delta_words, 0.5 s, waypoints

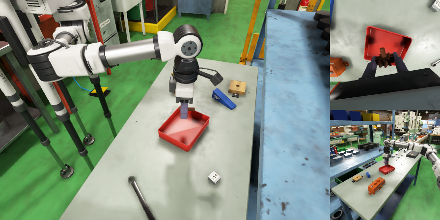R 45 441 463, 0 100 -1, -12 -1 -99, 45. Base. Camera 536, -3 69 72, 100 4 0

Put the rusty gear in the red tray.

R left 7 down 11 away 1 cw 3 close 10 B500500500
